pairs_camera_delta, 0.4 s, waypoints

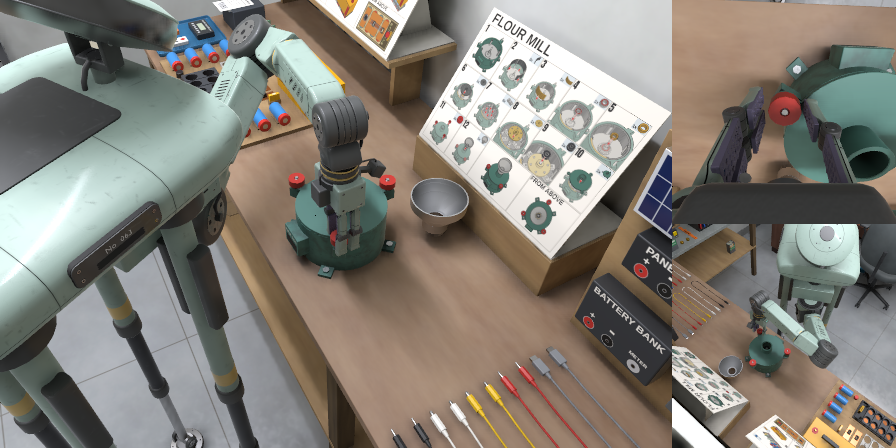R 7 19 1001, 1 70 71, -49 -62 61, 42. Base. Camera 1651, 0 -70 -71

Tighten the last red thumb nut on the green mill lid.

position x=+0 y=+0 z=+0 rotation rx=-0.2 ry=-31.4 rz=-32.1 grip=-40
